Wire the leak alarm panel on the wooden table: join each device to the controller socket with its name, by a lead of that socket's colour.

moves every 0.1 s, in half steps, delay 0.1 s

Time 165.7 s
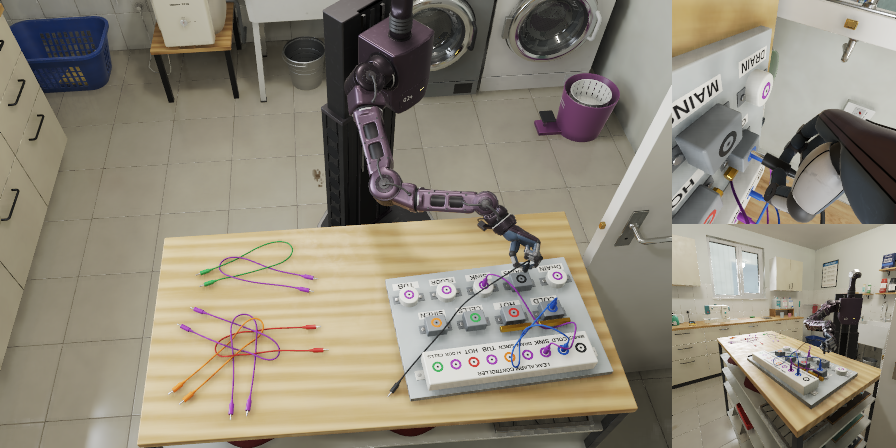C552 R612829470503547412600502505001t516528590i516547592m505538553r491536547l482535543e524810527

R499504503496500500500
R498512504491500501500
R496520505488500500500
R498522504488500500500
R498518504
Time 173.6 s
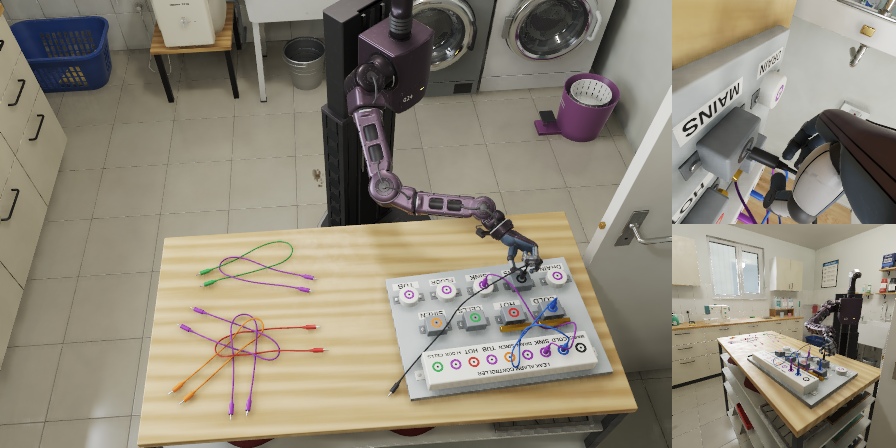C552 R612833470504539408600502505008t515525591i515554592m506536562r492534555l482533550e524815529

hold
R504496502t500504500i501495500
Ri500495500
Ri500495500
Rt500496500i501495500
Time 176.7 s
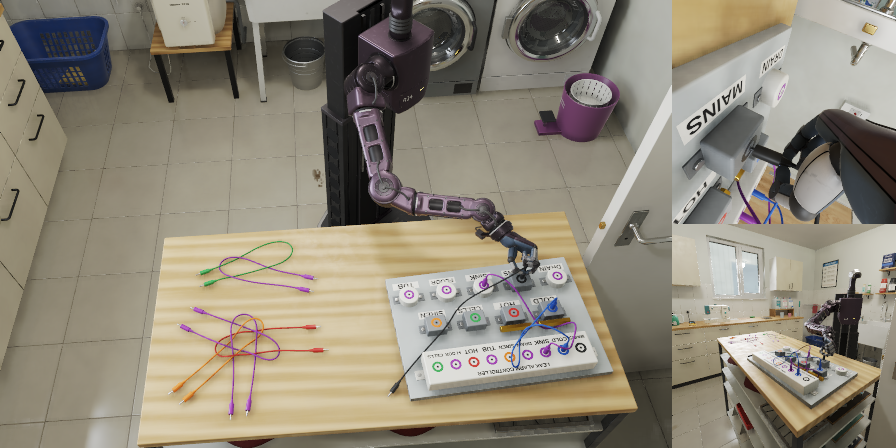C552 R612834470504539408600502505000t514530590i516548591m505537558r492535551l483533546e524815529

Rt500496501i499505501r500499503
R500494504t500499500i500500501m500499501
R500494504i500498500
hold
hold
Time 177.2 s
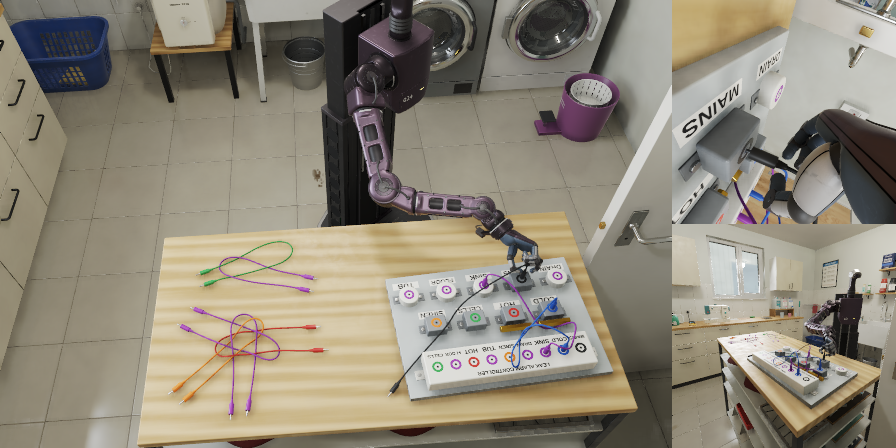C552 R612833471504539408600502505009t515524591i515555592m505536562r492534555l482533550e524815529

hold
R502498503t500504500i501495500
R503498505
Ri501495500
Rt500502500i501495500
Ri500495500
Rt500502500i500495500
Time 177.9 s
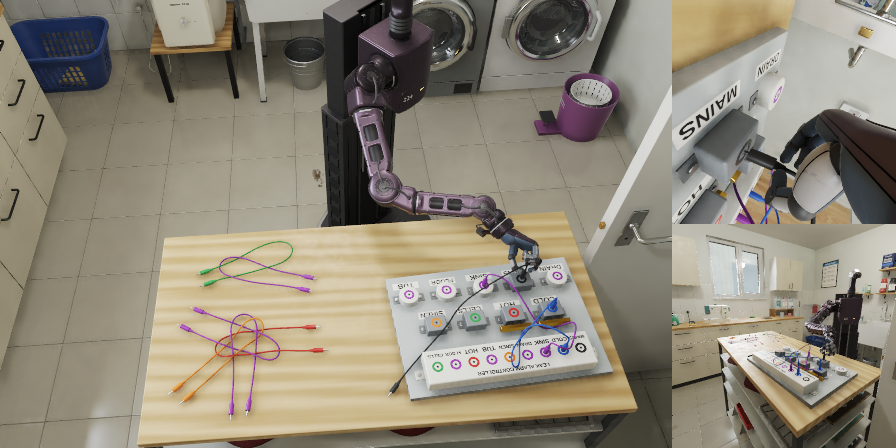C552 R612833471504539408600502505002t515528591i516549592m505536562r492534555l482533550e524815529

Rt500503500i500495500
Rt500500499i500499499
Rt501508496i502492495m500500499r500500499l500500499
Rt502515492i503486490m500500497r500500497l500500498
Rt502519489i503483487l501500498
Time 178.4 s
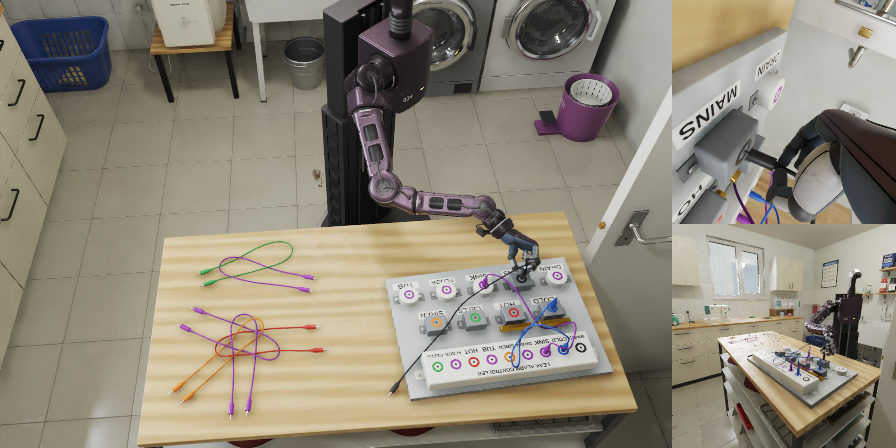C552 R612833471504539408600502505000t515529590i517545592m505536562r492533555l482533550e524815529

Rt502518489m500500497l501501498
Ri503484488m500500497r500500498l501501498
Rr500500498
R498498501m500500497r500500498l500500498
R497500499r500500498l500500498
R497504499
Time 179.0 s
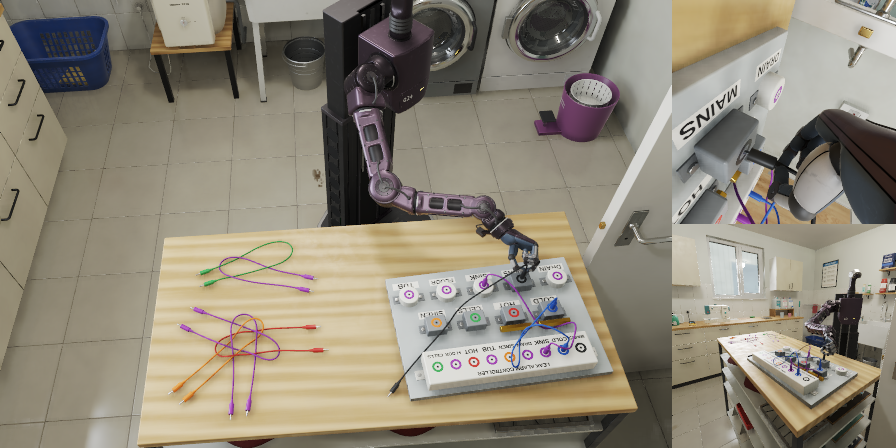C552 R612833471504539408600502505000t515531590i516544591m505536557r492534551l482534546e524815529

R498510501m500500498r500500498l500500498
R498516501
R498520501
R498520501m500501499r500501499l500501499
hold
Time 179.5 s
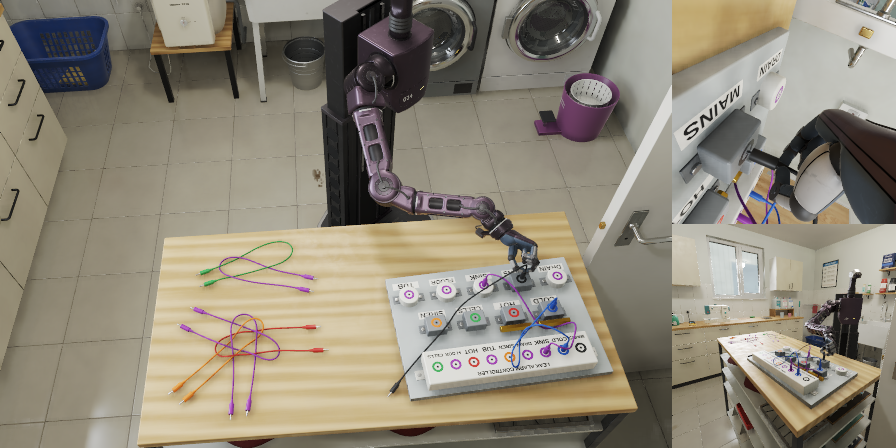C552 R612834471504538408600501505000t513531590i516544591m505536554r492533549l482534543e524816530

R499518498
hold
Rr500501499l500501500
hold
R497520499
R496522498501502502500
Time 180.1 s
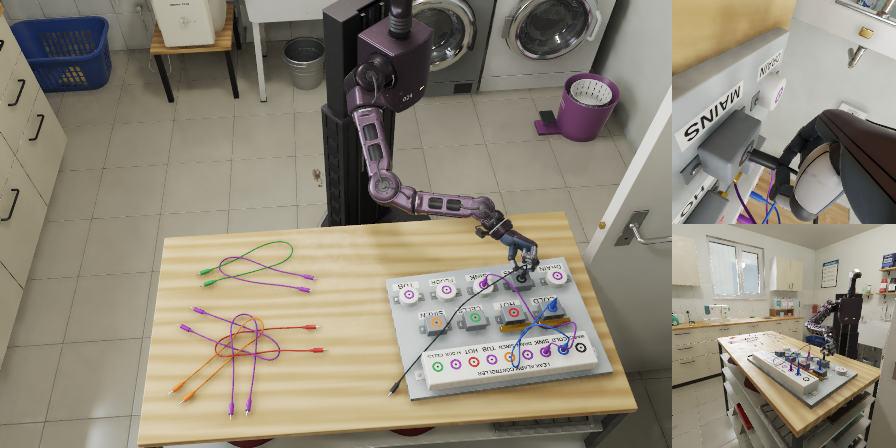C552 R612834471505538408600501505000t513531590i516544591m505537553r492535547l482535543e524816530

R495524496
hold
R499516498501500502500
hold
hold
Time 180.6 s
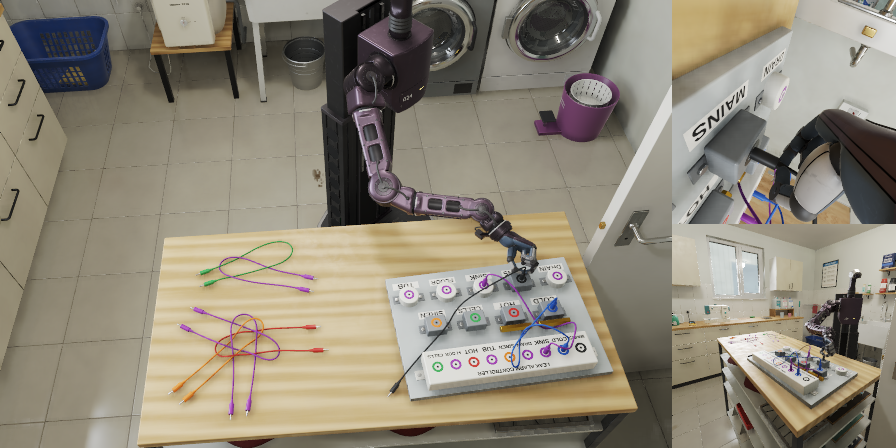C552 R612835470504539408600501505000t513531590i516544591m505537553r492535547l482535543e524816530

R498506501t504516490i504485489r499501500
R498498501t502508495i501493494m500500502r500500502l501499502
R500496500t501497500i499506499m500499506r500499506l501498505
R499496503t500491502i498512500m500498507r500499505
R500498512t499489503i495513501m500499506
R498492520t499492501i497509501m500501504r500500502
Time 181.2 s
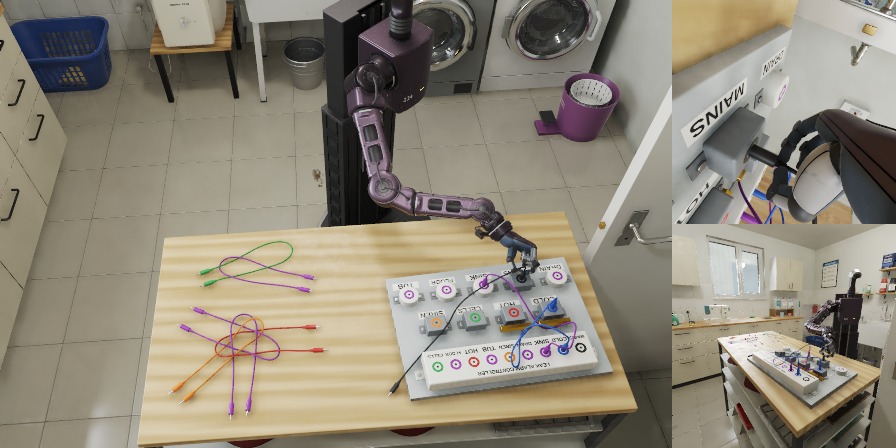C552 R611835470504539408600501504001t515529590i517549590m505536558r492534552l482534547e524816529

R498488534t500497499i499503500l500500501
R498484546t500500499r500500502l500500501
R498474550i500499500l500500501
R499462548l500500501
R499446536r500499501l500500501
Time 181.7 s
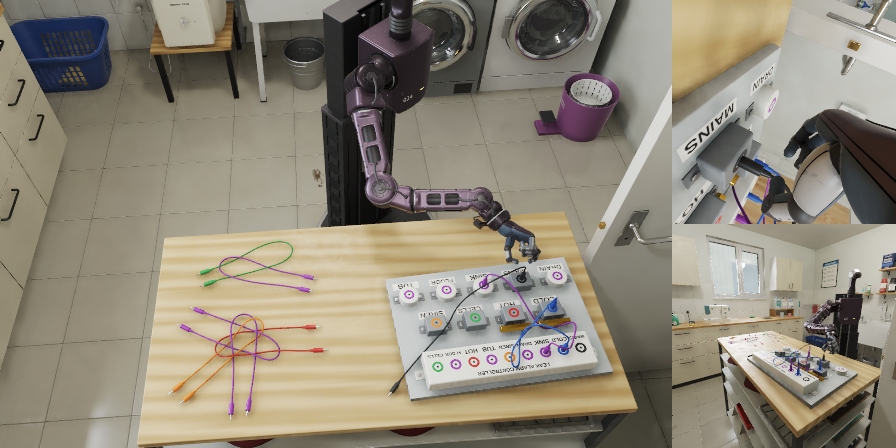C552 R611831478504539408600501505013t514521591i514558591m505537562r492534554l482533549e521817530

R500430526e499468484
R499418514
R499416510
R499430503
R499452503
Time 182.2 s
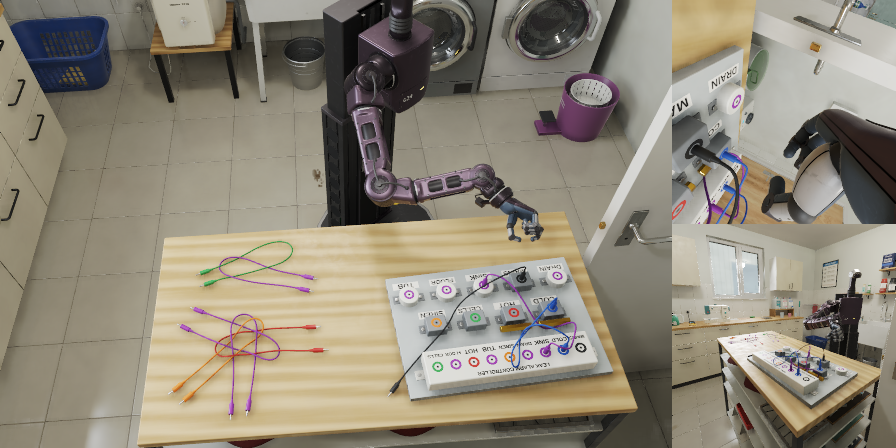C552 R611815484504539408600501505013t514522591i514557591m505537562r492534555l482533549e522810526

R501476502
R499490503
hold
hold
hold
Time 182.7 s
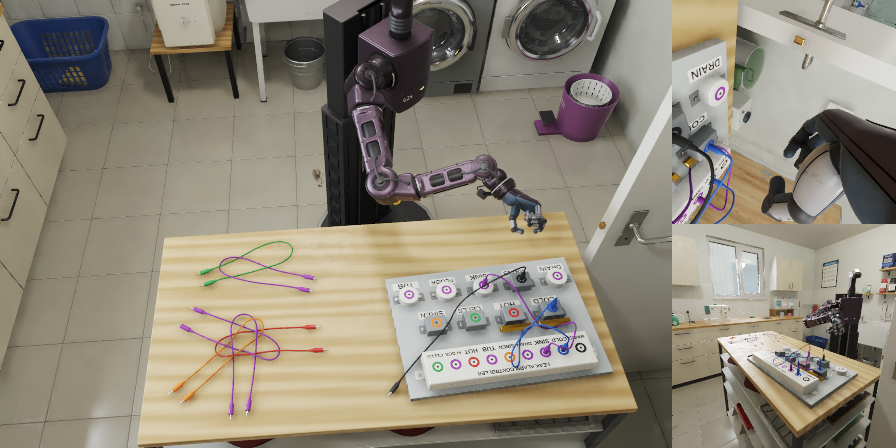C552 R611808484504539408600502505013t514522591i514557591m505537562r492534555l482533549e522807525

B504500500
B513501500
B527503500
R508504498 B540504500
B549505500
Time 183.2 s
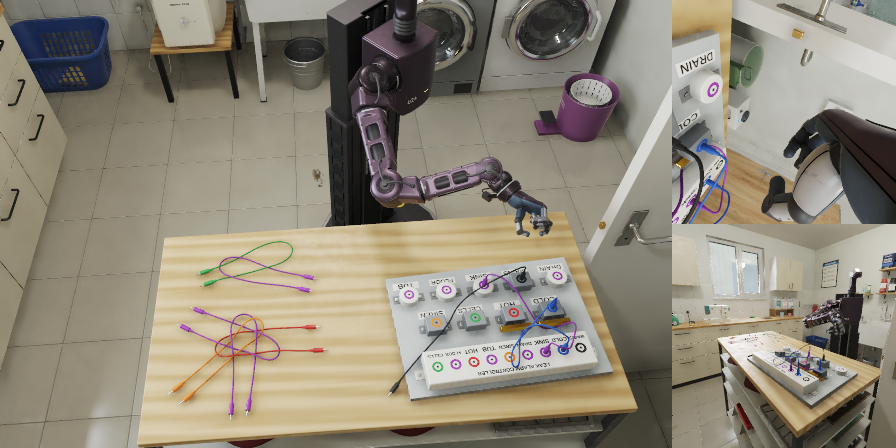C552 R615808479504539408600501505013t514522591i514557591m505537562r492534555l482533549e526807522

B555506500
B557506500
B555505500
B548504500
B539504500
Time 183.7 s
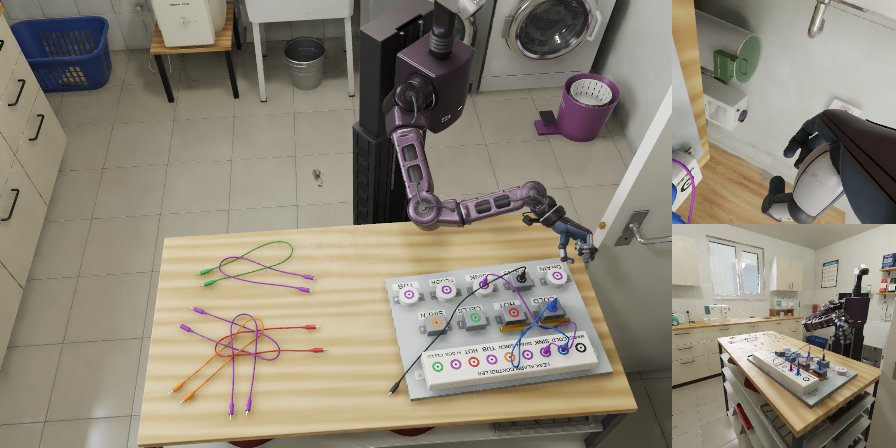C552 R639809459504539408600502505013t514522591i514557591m505537562r492534555l482533549e548807503

B526503500
B513501500
hold
hold
hold
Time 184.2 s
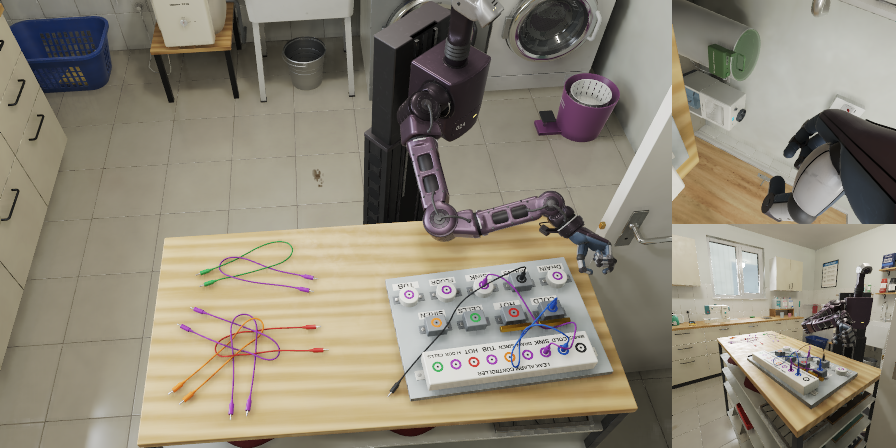C552 R645808453504539408600501505013t514522591i514557591m505537562r492534555l482533549e557807494

hold
hold
hold
hold
R488496500
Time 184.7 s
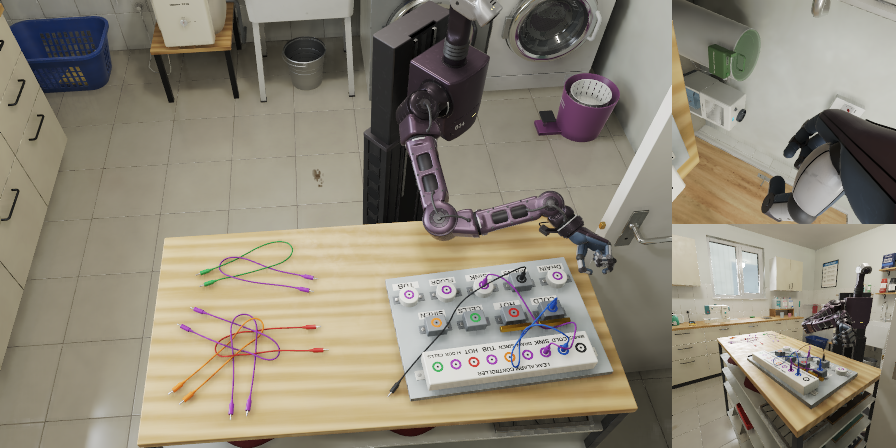C552 R645808453504539408600502505013t514522591i514557591m505537562r492534555l482533549e557807495

R477496493
R455496483503504498500
R436496476506506494500
R415496465507510493500
R403496461509512492500
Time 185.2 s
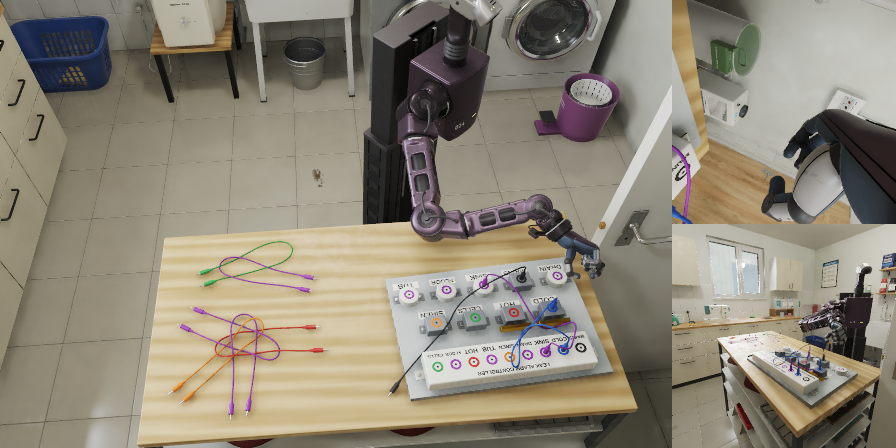C552 R635808449502541409600499502013t514522591i514557591m505537562r492534555l482533549e550807494

R396496456511514491500
R397496458511514491500
R396498456511516491500
R397496458511516491500
R397498458511516491500
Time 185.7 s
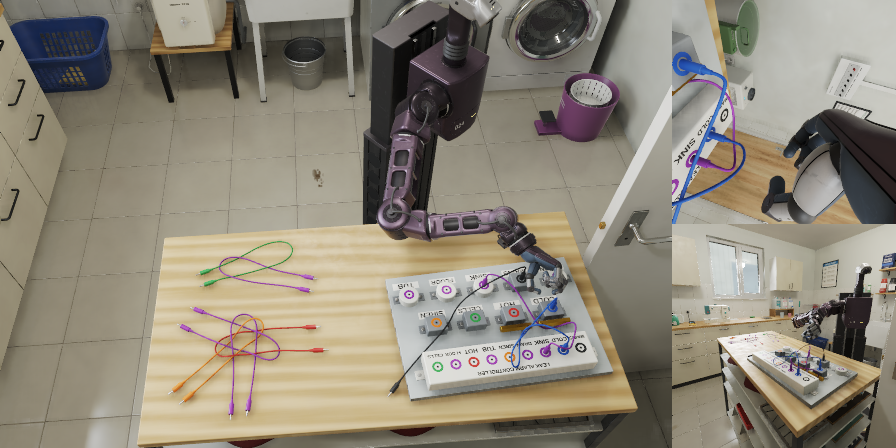C552 R609808438495550413599492489013t514522591i514557591m505537562r492534555l482533549e529803494

R396498456511516491500
R395498454511516491500
R395496454513516490500
R396496456513516490500
R396498456511516491500
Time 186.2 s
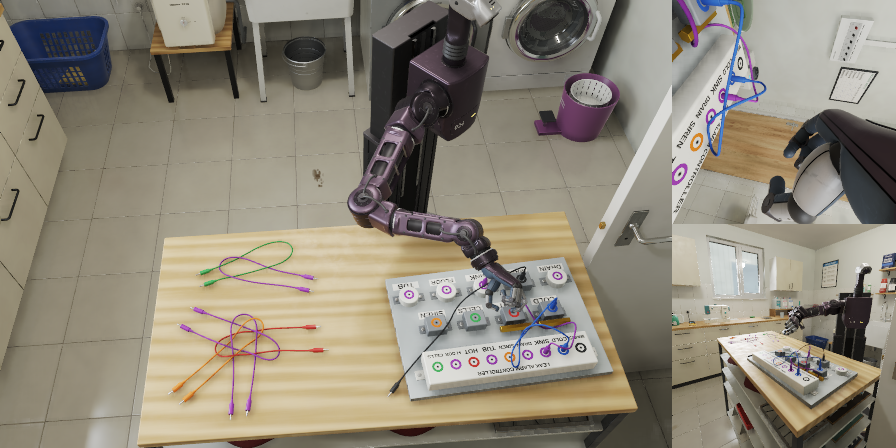C552 R583808427488559420596485475013t514522591i514557591m505537562r492534555l482533549e510796499

R396498456510516489500
R396498456511516491500
R396498456511516491500
R397498455511516491500
R395498454513516490500
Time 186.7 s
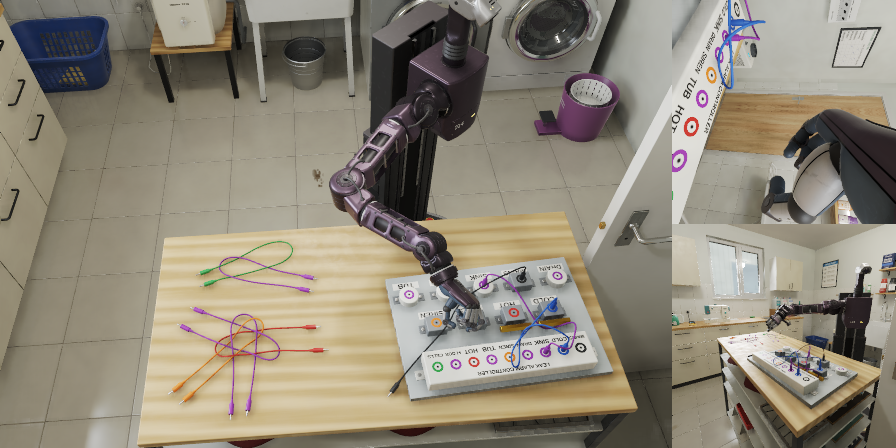C552 R557808416484567428590480461013t514522591i514557591m505537562r492534555l482533549e499786504

R396498456513516490500
R399500458511516491500
R405506460511516491500
R420524465511514491500
R438544472511516491500
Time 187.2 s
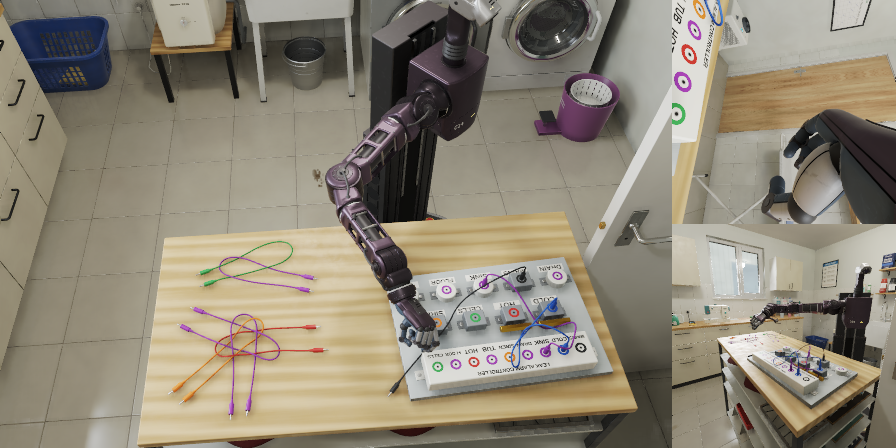C552 R531809405481576438582477447013t514522591i514557591m505537562r492534555l482533549e496783506

R461568482511516491500
R480586491511516491500
R492598498511514491500
R498600501509514492500e522534489
R501588502507512493500
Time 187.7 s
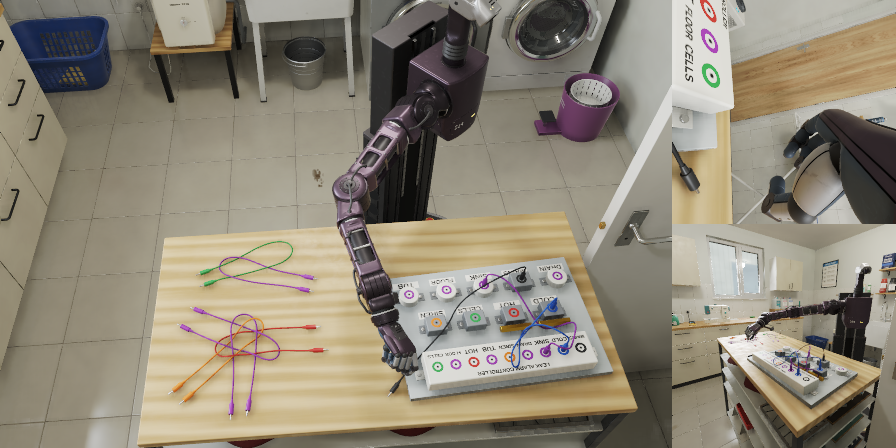C552 R523829401480583448573477436013t514522591i514557591m505537562r492534555l482533549e500789503

R503570501504508495500
R502546503503504498500
R502526503
R502510503
hold
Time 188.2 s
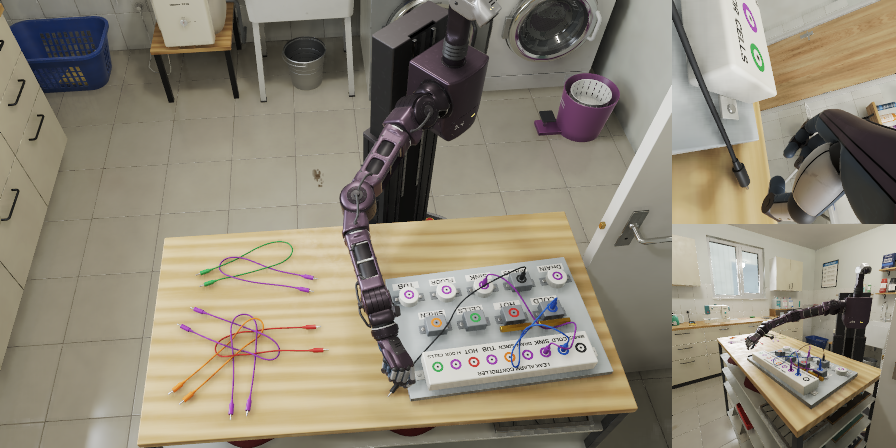C552 R524843401480585452569477431013t514522591i514557591m505537562r492534555l482533549e505796502

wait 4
R502496503
hold
hold
hold
R504506502t500502499i500498499
R504516502498502501500t501506498i501495498m500500498r500500499l500500499
R504528502497502502500t500502499i500498499m500499500r500501500l500499500
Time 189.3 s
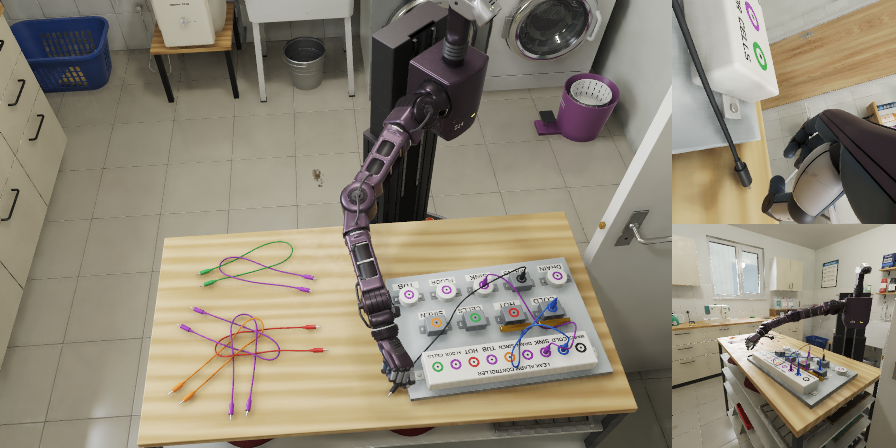C552 R524843401480585451569477431011t514522590i514556591m505537562r492534555l482533549e505796502

R503538501t500506498i501495498m500500498r500501498l500500499
R503538501497500502500t500499501i500499501m500500501r500500501l500500501
R503534501t500504499i500495499m500500499r500500499l501500499
R502524503t500497502i499503502m500500502r500500501l501500501
R502516503r500500501
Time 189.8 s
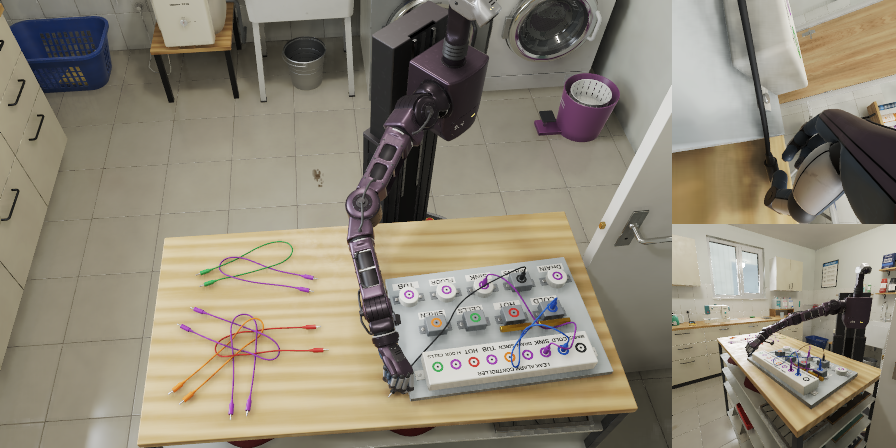C552 R524852401479584450569476431004t515527589i515551590m505536561r492534555l482533549e508801501

Rl500500501
R502500503
hold
Rt500499500
hold
Rt500505500i501495500
Rt500504500
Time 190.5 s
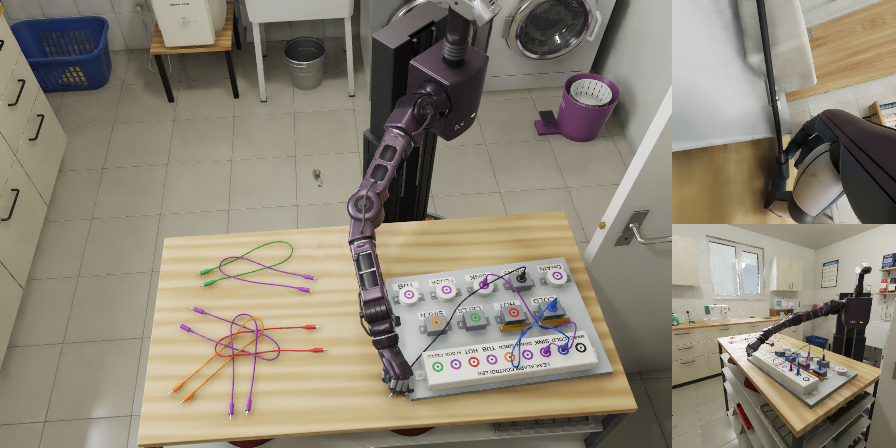C552 R524854401479584450569476431008t514524590i514555592m505537563r492534556l482533550e509803501

Rt500504500i500495500
Ri500495500
Rt500498499i500498499
Rt501503497i501494496m500500498r500500498l500500499
Rt501508495i502491494m500500497l500500498
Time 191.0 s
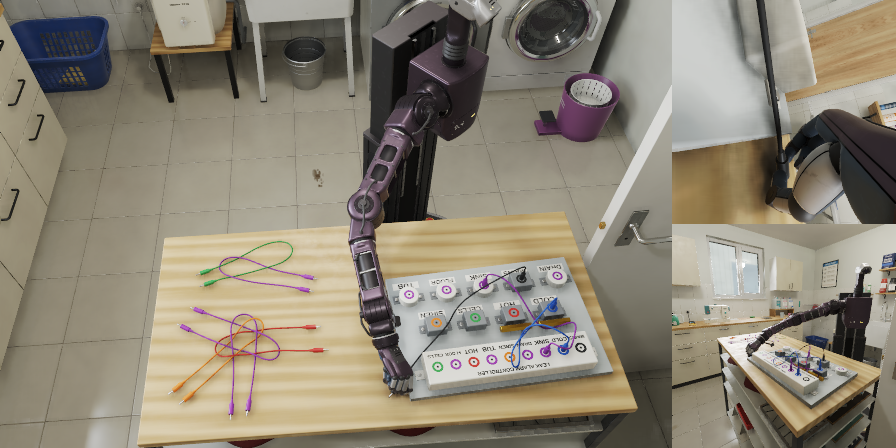C552 R524854401479584450569476431003t514527590i515549592m505536563r492534556l482533550e509803501

Rt501510495i502491495r500500497l501500498
Rt501511495i502490495m500500497l501500498
Rr500500498l501500498
Ri501489494m500500497r500500498l500500498
Rr500500498l500500498
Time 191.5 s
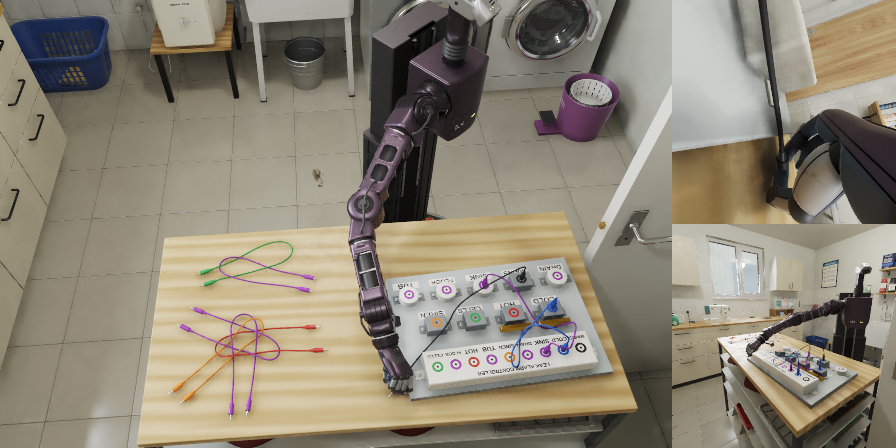C552 R524854401479584450569476431001t514528589i516548591m505537558r492534552l483533547e509803501

hold
Rt503511496m500500497r500500498l500500498
hold
hold
R512494509t505510496i496490494m500501498r500501498l500501499
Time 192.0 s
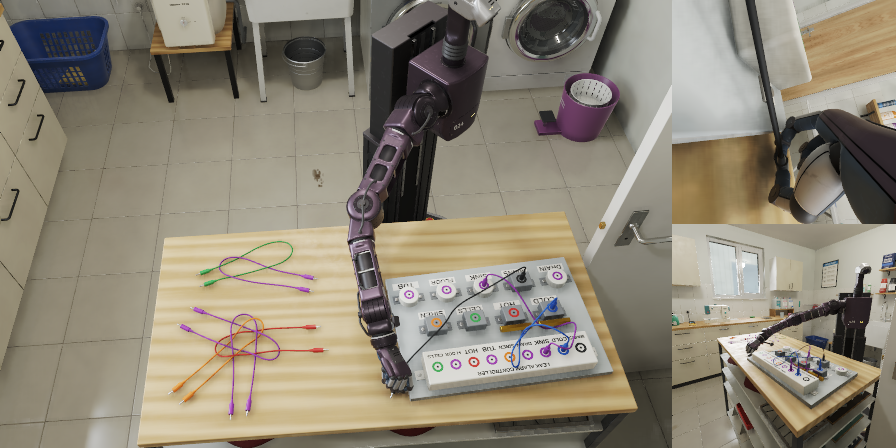C552 R523853400479584449568475431000t513530589i522546591m505537554r492534549l482533544e509803501

R517484513503500501500t505514493i496487491
R520468514504506500500t505515492i498485489
R519458516508514498500t504514492i502486490r499501499l500501499
R520452518509522495500t503515491
R521450520511528491500t503516490i503485489
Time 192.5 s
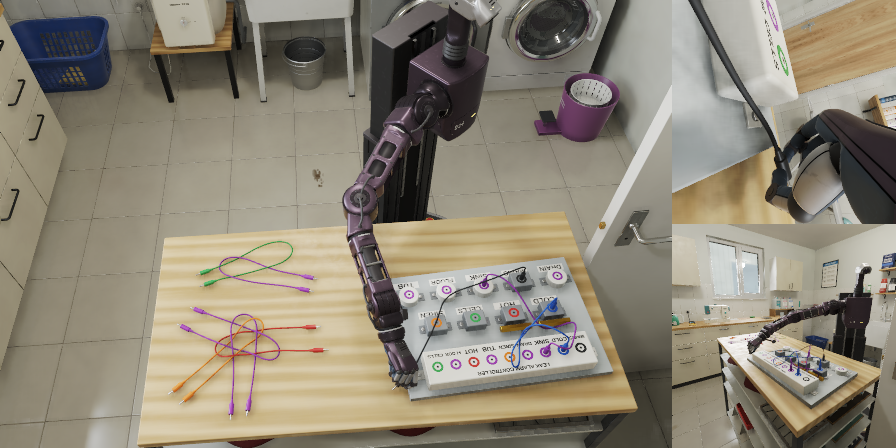C552 R527847403477586454564478426001t516529590i516548592m505538553r492535547l482534543e506798502

R522450517512534488500
R521452515513536487500
R521454515512536485500
R521456515512536485500
R522456517511536484500
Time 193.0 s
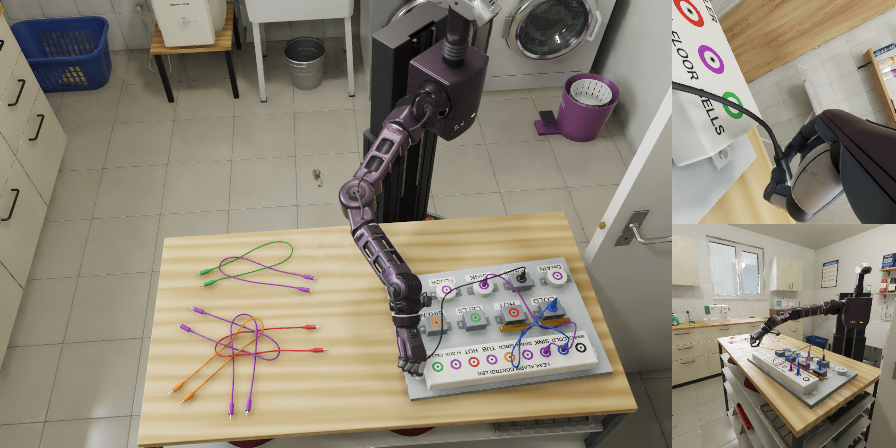C552 R532836407476592470538481409001t517529590i515547591m505538553r491535547l482535543e504793502

R520456518511536484500t500516492r500501500
R520454518508536483500
R519456516508536483500
R521456515508536483500
R520456518508534483500
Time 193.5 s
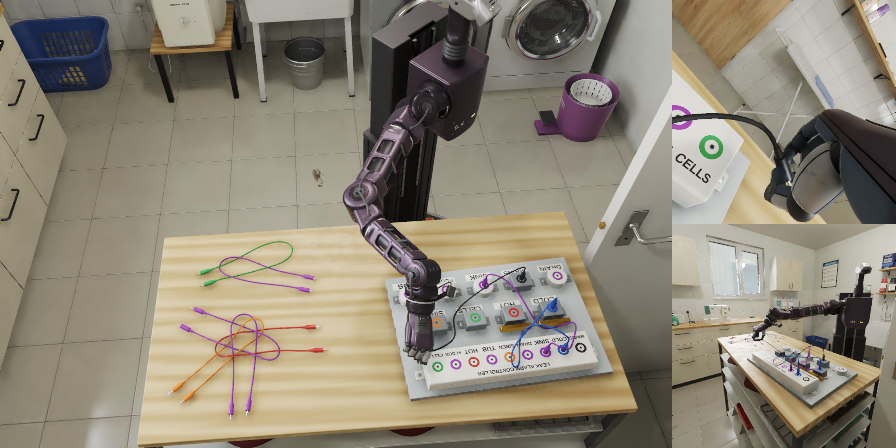C552 R536825411482597485505486401001t517529590i515548592m505538553r491536547l482535543e508792499

R520456518506534482500
R520456518503534482500e518484487
R519458516503532482500e512468488
R519460516502530485500e505450490
R518462517502530485500e499438494
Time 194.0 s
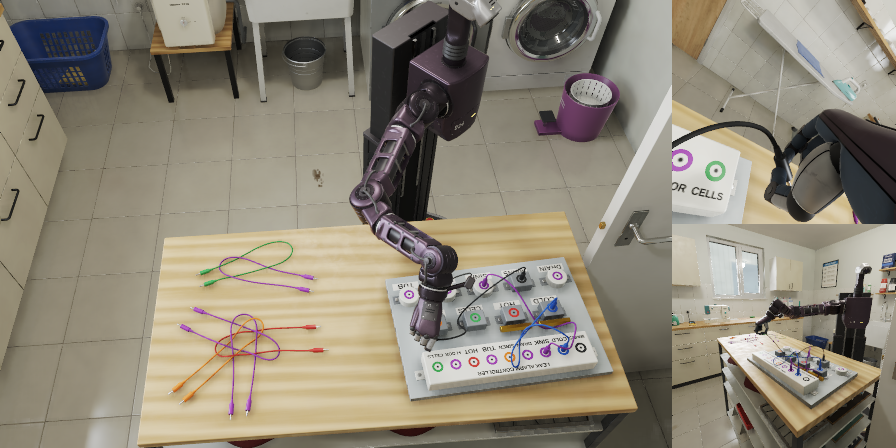C552 R542815415494600492476491403001t517529590i515548592m505538553r491536547l482535543e512789496

R518462517501530483500
R515462517500530481500
R516460518498532482500e501434502
R516458518498532482500e502418508
R514460519497530483500e508424505
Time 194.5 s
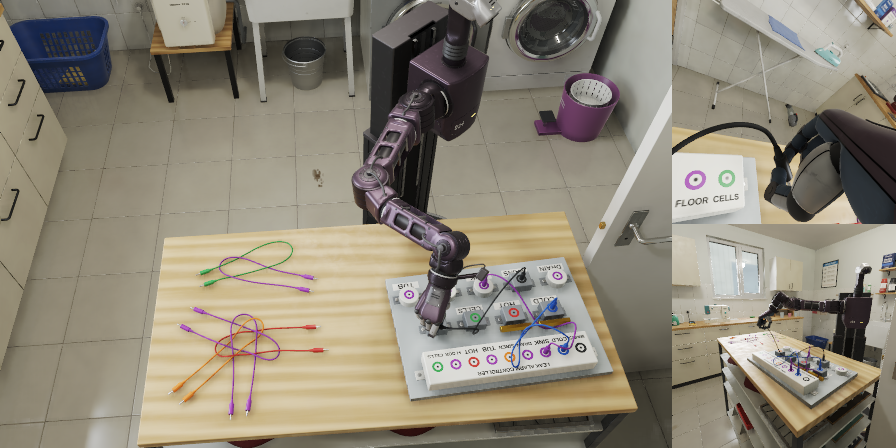C552 R547806418507599492450497413001t517529590i515548592m505538553r491536547l482535543e512774496

R510466517497526488500e507442507
R507476512499520491500e508464505
R506484506499512494500e507476503
R503492505e503488501
Re500498500
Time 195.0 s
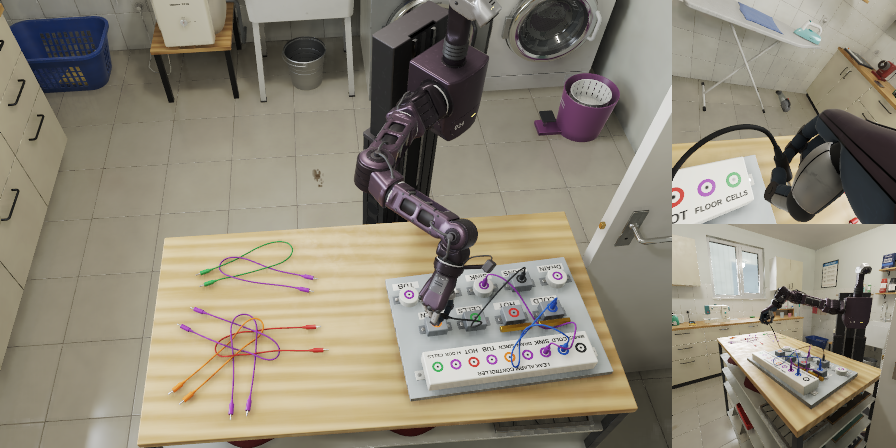C552 R549800421515598488436500423001t517529590i515548592m505538553r491536547l482535543e514761497

hold
hold
R501498502
hold
Rt500515491
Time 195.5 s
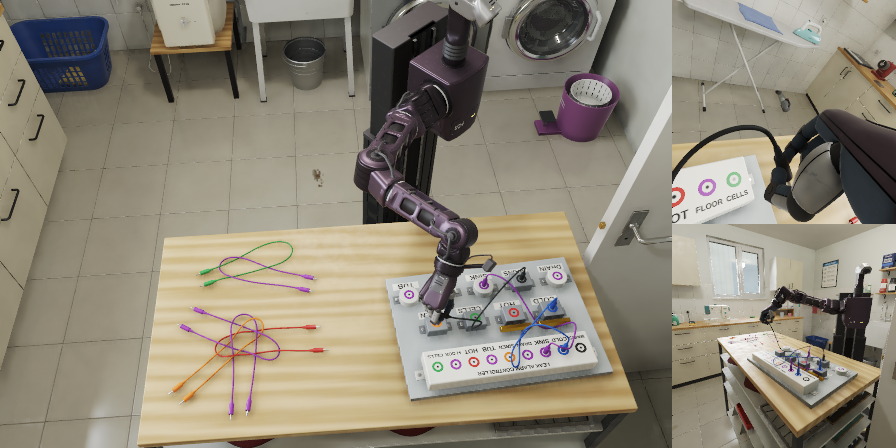C552 R549800421515598488436500423001t517529590i515548592m505538553r491536547l482535543e514761497

B500501500
B504508500
B510518500
B516530500
B521540500
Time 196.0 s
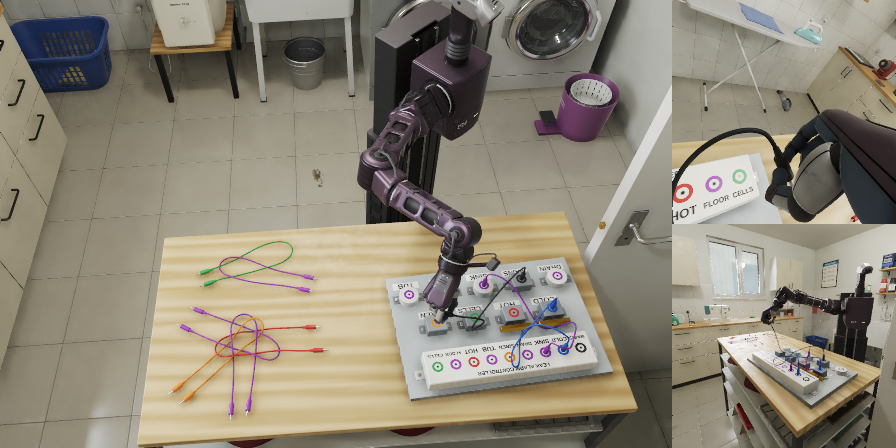C552 R553800422515598488436501423001t516529590i515548592m505538553r491536547l482535543e517761498

B525548500
B528553500
B530557501
B531557501
B529555500
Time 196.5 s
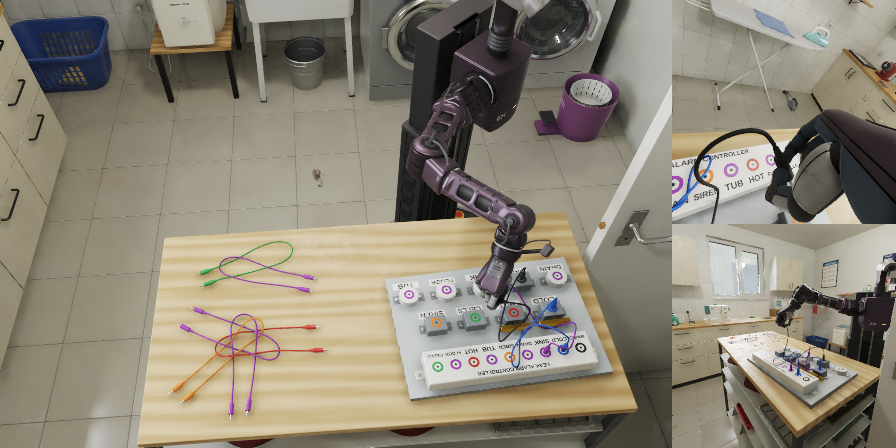C552 R584800431515598488436500423001t516529590i515548592m505538553r491536547l482535543e545761506

B527550500
B523543500
B518535500
B513524500
B507513500
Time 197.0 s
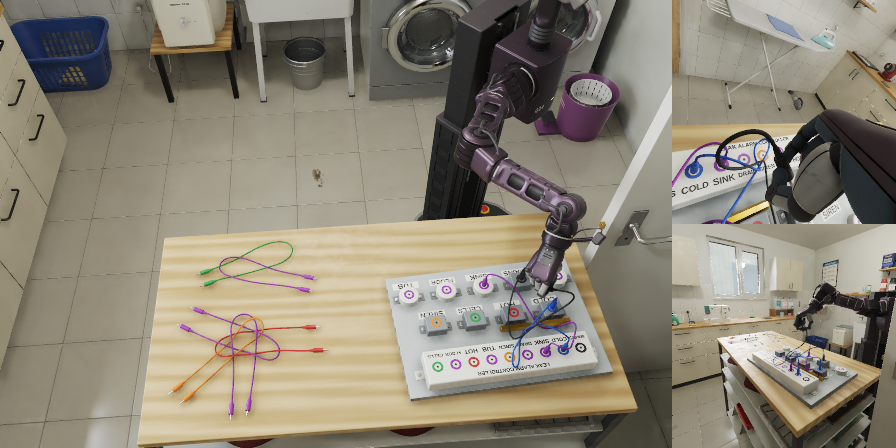C552 R611800437514598488436500423001t516529590i515548592m505538553r491536547l482535543e573761513

hold
hold
Rt500515492i504485489
hold
hold
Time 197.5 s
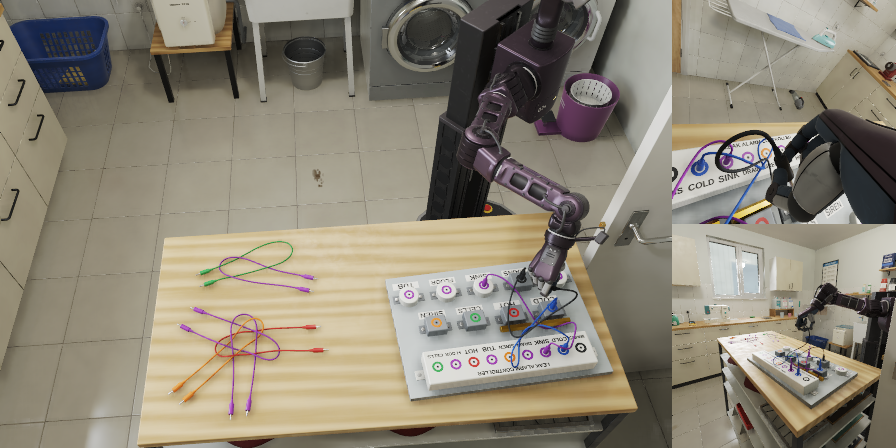C552 R612800438515598488436501423001t515529590i515548592m505538553r491536547l482535543e577761514

hold
hold
hold
hold
hold
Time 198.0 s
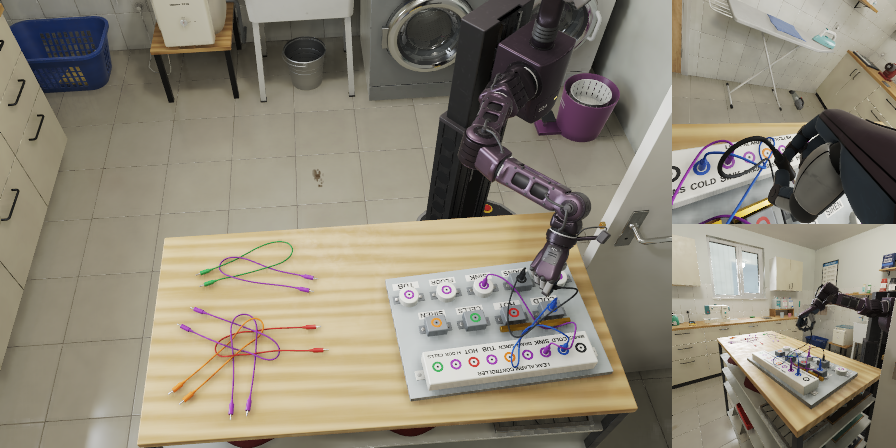C552 R612800438515598488436500423000t513530590i515548592m505538553r491536547l482535543e577761514

hold
hold
hold
R504500500499504498500
R508502498498508497500
R515504493496514493500
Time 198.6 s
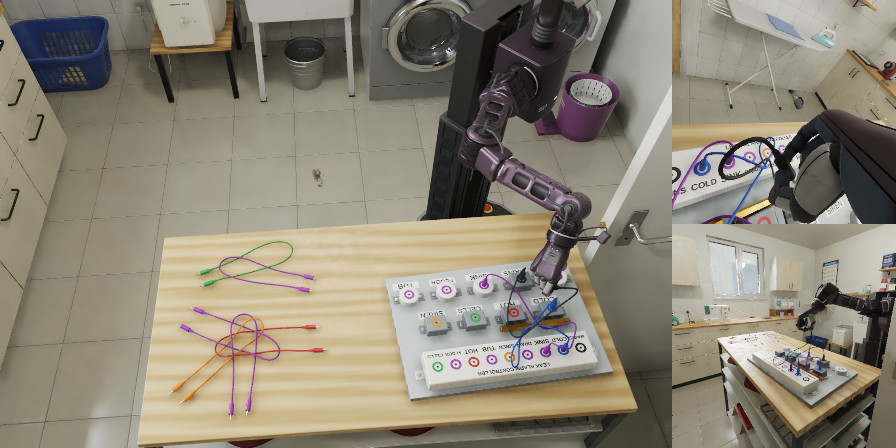C552 R613800438515598488435500424000t513530590i515548592m505538553r491536547l482535543e577761514

R520506490494518490500
R527508486493524488500
R532512483492530486500
R536514482491532485500
R537514484488532484500
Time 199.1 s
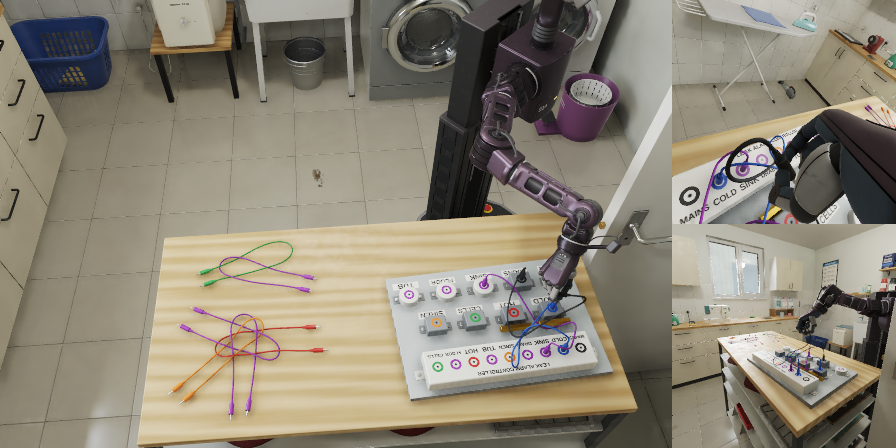C552 R619802434521595479421503438000t513530590i515548592m505538553r491536547l482535543e584760512

R540514485486532485500
R540514485486534485500
R543514486484534486500t504514493
R542514488485532488500
R539518490484532489500
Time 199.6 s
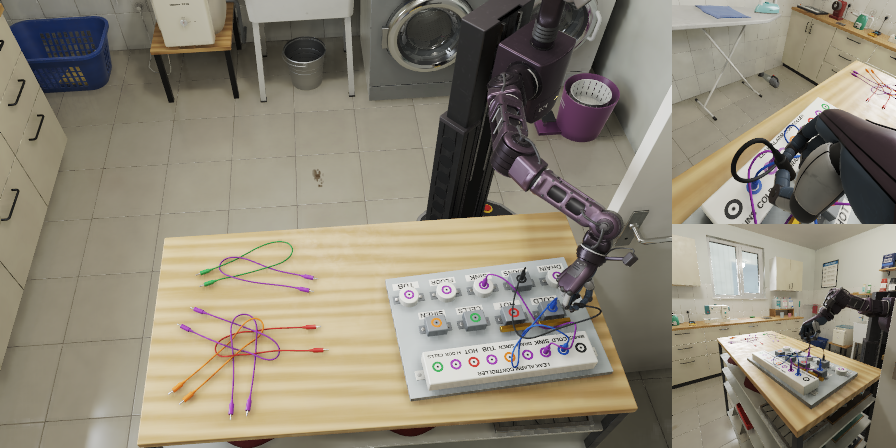C552 R629806428524589461408509462000t513530590i515548592m505538553r491536547l482535543e596762508

R534524493484532489500e552510494
R525530499482532490500
R518536503483530492500
R509544506485526495500
R504550507488520496500
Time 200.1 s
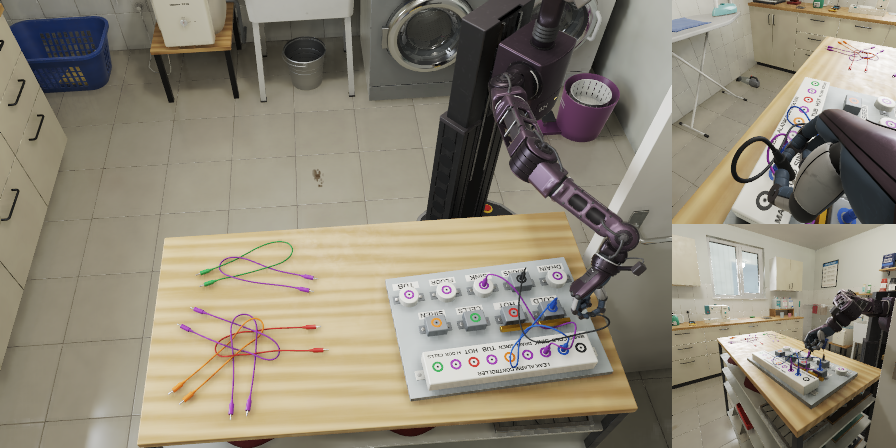C552 R635814426519581444402513486001t514529590i515548592m505538553r491536547l482535543e608765506

R501552506492514498500
R500550504496508498500
R499544503
R499538503
R500528504
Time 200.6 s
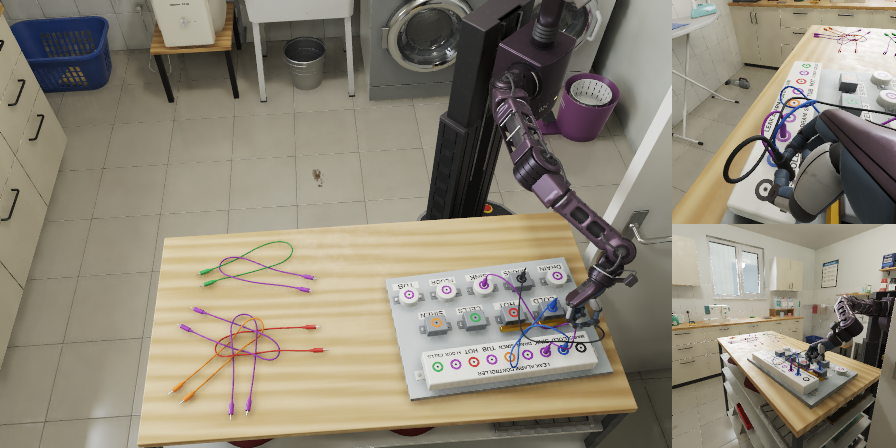C552 R635826426515578439401514494001t514529590i515548592m505538553r491536547l482535543e611772506

R500516504
R500506504
R499500503
hold
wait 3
R499498503
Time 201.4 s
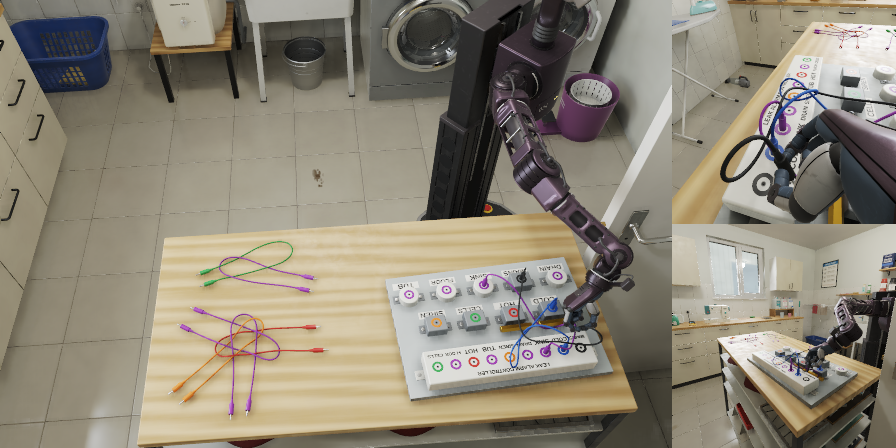C552 R635829427515578439401514494001t514529590i515548592m505538553r491536547l482535543e612774505

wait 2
R500500496492500502500
R502504487487500506500
R505510478479500508500
R507514470473502510500
R508516471473500510500
